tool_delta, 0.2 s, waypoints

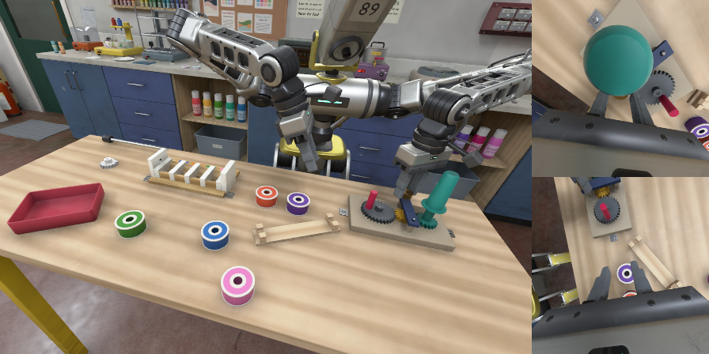R 118 268 470, 43 90 -11, -25 0 -97, 36. L 362 341 471, 0 100 0, -94 0 -33, 35. Base. Camera 411, 3 56 83, 100 -5 0

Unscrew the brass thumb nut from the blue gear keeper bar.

R500500500 L500499500500500553500
